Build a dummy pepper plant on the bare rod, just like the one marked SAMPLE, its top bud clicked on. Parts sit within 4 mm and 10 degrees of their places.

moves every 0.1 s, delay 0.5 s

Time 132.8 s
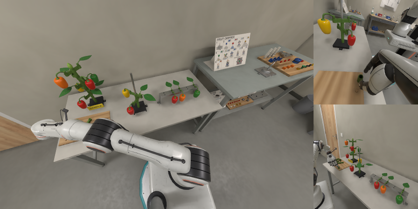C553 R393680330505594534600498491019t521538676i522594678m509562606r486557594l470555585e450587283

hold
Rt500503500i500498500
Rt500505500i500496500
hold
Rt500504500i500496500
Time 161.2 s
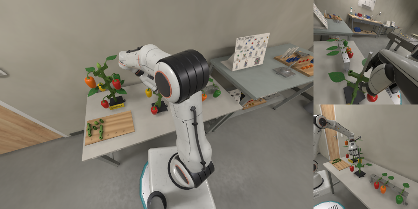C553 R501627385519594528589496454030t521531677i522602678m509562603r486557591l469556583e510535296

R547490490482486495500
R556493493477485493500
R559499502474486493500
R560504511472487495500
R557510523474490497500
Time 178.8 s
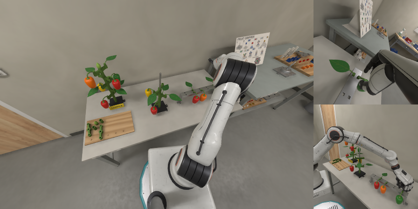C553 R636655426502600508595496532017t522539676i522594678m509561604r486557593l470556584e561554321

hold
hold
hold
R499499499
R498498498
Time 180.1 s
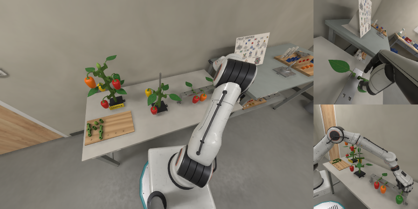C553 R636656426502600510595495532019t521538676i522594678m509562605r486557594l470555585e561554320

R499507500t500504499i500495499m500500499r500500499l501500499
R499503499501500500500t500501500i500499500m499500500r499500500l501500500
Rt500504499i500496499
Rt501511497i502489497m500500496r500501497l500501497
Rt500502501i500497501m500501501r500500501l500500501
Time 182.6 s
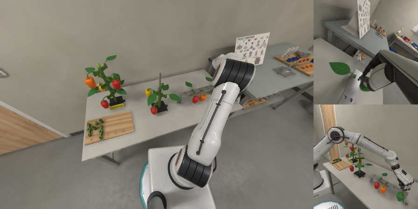C553 R635653428503599510595494530000t522553675i523580677m509562593r486559582l470559574e560554321

R492485496497496500500
R482477492495491500500
R472472488493486501500
R462468485491480502500
R454468483489476502500
R449471484490474502500
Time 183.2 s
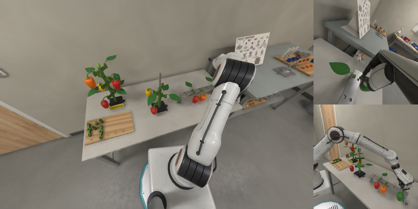C553 R635652427503600509595495532000t522553675i523580677m509563590r485560580l469559572e559552320

R446473485491473503500
R444476485491472504500
R443478486492471504500
R443479488494470504500
R441480489495469505500
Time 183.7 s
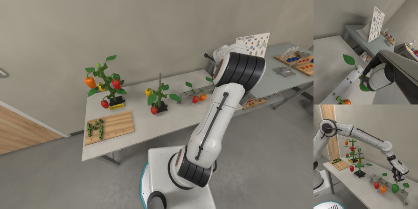C553 R613636419502600493576503565000t522553675i523580677m509563590r485560580l469559572e551540308

R441482489497469505500
R440483490498468505500
R440484491500468506500
R438485492501467506500
R438486491502467506500
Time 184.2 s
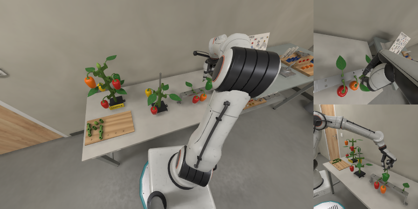C553 R586625413506598483536514592000t522553675i523580677m509563590r485560580l469559572e542533296

R439487492504467506500
R440490492505468507500
R440493492506468508500
R444497491506470508500
R451502490506473507500
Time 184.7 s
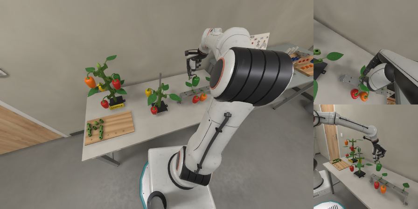C553 R554617409511599487476516596000t522553675i523580677m509563590r485560580l469559572e537529288

R460508489504478506500
R470511490503483505500
R481511491502490504500
R491510492500495503500
R497505495
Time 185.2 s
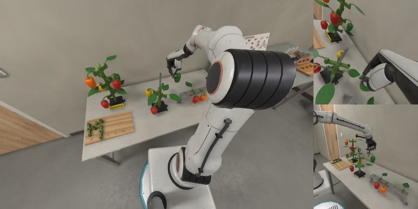C553 R522614406506600502426503567000t522553675i523580677m509563590r485560580l469559572e534529286

R499502498
hold
R501500499500500501500
R501499499
hold
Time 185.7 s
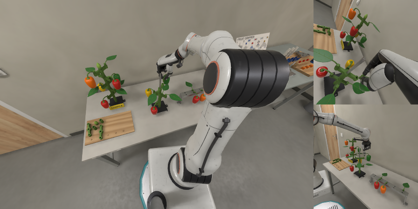C553 R510619402500600507412496548000t522553675i523580677m509563590r485560580l469559572e534529287

hold
hold
hold
hold
hold
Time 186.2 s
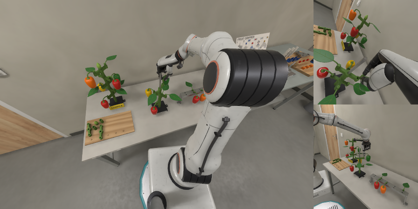C553 R510619402498600507412495548000t522553675i523580677m509563590r485560580l469559572e534529287

R501499499
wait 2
R501499499
hold
R501500499
R500501498501500499500
R499501496502500497500
R497501494503501496500
R497502494504501496500
R498503496
R499503499
R500503501
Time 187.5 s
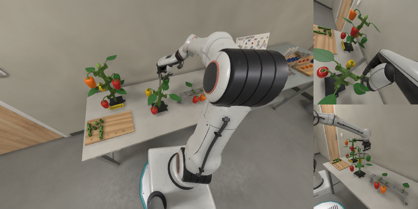C553 R510620402499600508412496548000t522553675i523580677m509563590r485560580l469559572e534529286

R500502501
R500502500t504518494m500501499r500501499
R501503499
R501504499
R501504499
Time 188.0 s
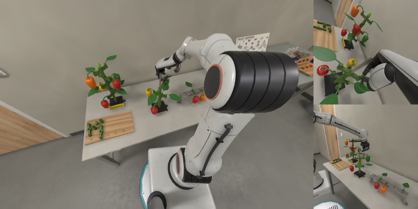C553 R509622401504599511413498549000t522553675i523580677m509563590r485560580l469559572e533528284

R501505499
R501505499
R501505499
R501504499
R501503499
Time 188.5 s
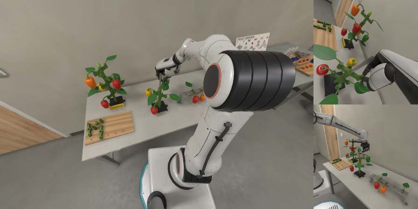C553 R509624401504599511413498549000t523553675i523580677m509564589r486561579l469559572e533528285

hold
hold
Rt501515495i502485494
R500498499t501506498i501494498
Rt500499500i500501500
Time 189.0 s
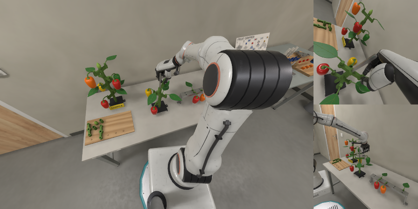C553 R509627401504599511413498549000t523553675i523580677m509564589r486561579l469559572e533529285

Ri500501500
Rt501498500i500502500
Rt501498500i500502500
hold
R501496500t500495500i499504500m500499502r500499501l500499501
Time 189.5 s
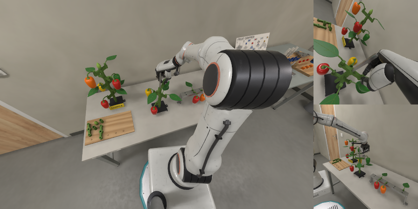C553 R509627401504599511413498549000t522552675i523581677m509564589r486561579l469559572e533529285

R502490501t499489501i499511501m500497505r500498506l501498505
R503484503t499483501i499517501m500496508r500498505l500498504
R504481505t499485501i499515501m499499509r500498509l501498508
R502479503500501500500i499509500m499500506r500500506l500499505
R498477496499502500500m499501508r500500505l500500504
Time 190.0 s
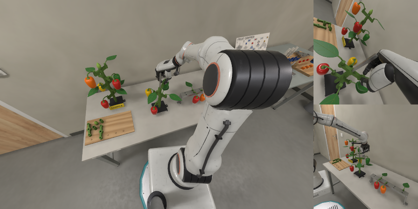C553 R509626401504599511413498549005t523549676i523584677m509564590r486561580l469559572e533528285

R493472486497504500500m500500503r500500503l501500502
R488466475495506500500m500500503r500500503l501500502
R483463467494508500500m500501502r500499502l501500502
R478464460492510500500r500499502l500499502
R475467454490513500500
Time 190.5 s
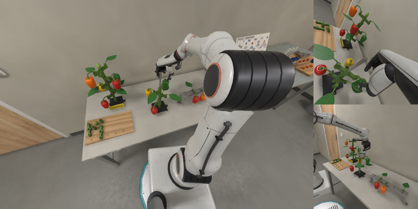C553 R510616402504599511413498550030t522531677i521603678m509561601r486558590l469557581e533528283

R474474452489515499500m500500501
R473480452489517499500l501500501
R475487457489518499500
R476492461489520498500
R477498467491520498500
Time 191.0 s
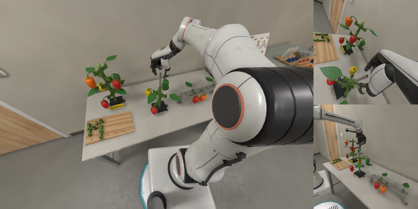C553 R500598384504600498423504564031t522530677i521603678m509562605r486557593l469556584e532526265

R478503473493520498500
R478507479494520497500
R477510484495520497500
R476512490498519497500
R474514494500519498500
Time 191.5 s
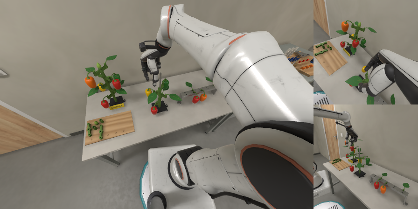C553 R486592361502598479451519585031t522530677i521603678m509562605r486557594l470556585e536527250

R472516498502519498500
R469519501504518499500
R466522504505516500500
R461525506507515500500
R458526507508514501500
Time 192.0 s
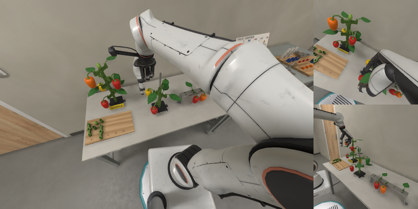C553 R473598353497596474486526596031t522530677i521603678m509562605r486557594l470556585e539527252

R454528506509512503500
R450531506510510504500
R450532504510508505500
R450534502509505506500
R452536499508503506500
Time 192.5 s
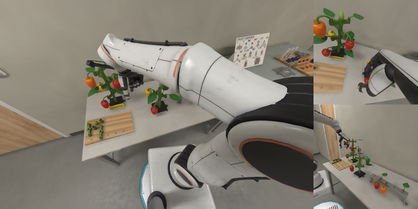C553 R453610356492599485516516597031t522530677i521603678m509562605r486557594l470556585e532526263

R453538496507502507500
R455540494506501507500
R457542492505500507500
R460543491504500507500
R462547489503499507500
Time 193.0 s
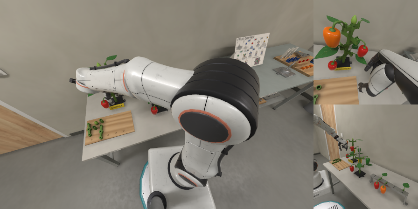C553 R425628359484599503529502596031t522530677i521603678m509562605r486557594l470556585e513528275

R467547489502498506500t500505500i500495500
R472547489501498505500
R479543490500498505500t500505500i500495500
R486537492t500504500i500495500
R492528495500499502500t500505499i500495499m500500499r500500499l500500499
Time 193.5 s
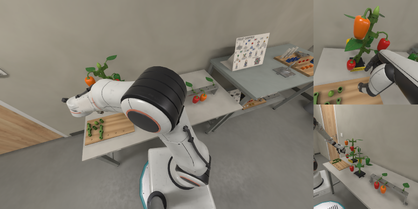C553 R401652356474596511529497596031t522530677i521603678m509562605r486557594l470556585e492537280

R497518498t500501500i500498500m500500501r499500500l500500499
R500511499t500504499i500496499m500501500r500500499
R501504500500500501500t500510498i501489498m500500497r500501497l500500497
Rt500501500i500499500m500501500r500500501l500500501
Rt500505499i500495499m500500498r500500499l501500499
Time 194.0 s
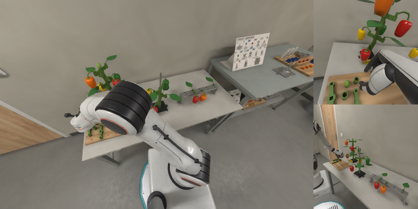C553 R389674351469594511527498596021t522537677i522596678m509561605r486557594l470556585e478548283

Rt499493501i498506501m500500502r500500502l501500502
Ri499504501m500500502r500500501
hold
Rt500498501
hold
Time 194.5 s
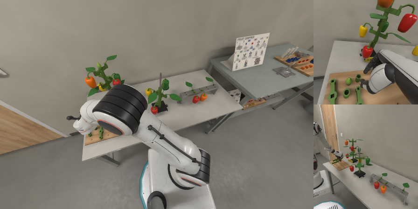C553 R389677351468594511527498596013t522543676i522591677m509562604r486557593l470556584e476549284

R498501500
R493506501
R490510502
R491513502
R494512502
R498512501500500501500
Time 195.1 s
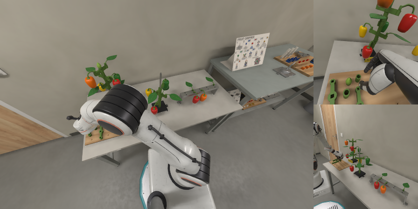C553 R388677351468594511527498596020t521538677i522595678m509562606r486557594l470556585e476549284

R500508500
hold
R501500499
hold
Rt499506500i500494500
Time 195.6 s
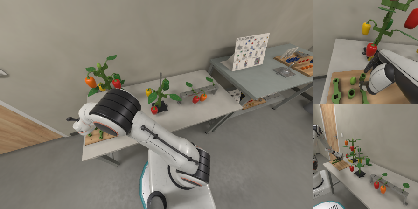C553 R384684352468594511527498596020t521538677i522595678m509562606r486557594l470556585e471555286

hold
Rt499506500i500494500
Rt500505500i500494500
Rt500505500i500494500
Rt500505500i500494500
Rt500502499i500496499
